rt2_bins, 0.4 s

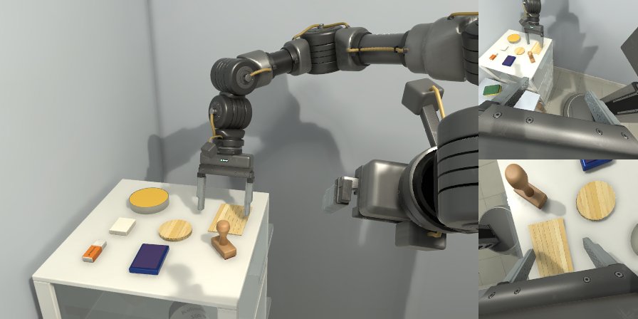R 515 -430 29, 12 30 -95, 93 -37 0, 93. L 389 20 284, -7 -77 -63, -97 21 -14, 110. Camera 611 410 550, -14 -89 -43, -99 16 -1

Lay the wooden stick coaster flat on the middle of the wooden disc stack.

0 124 134 126 127 128 128 39 128 128 128 128 128 128 0
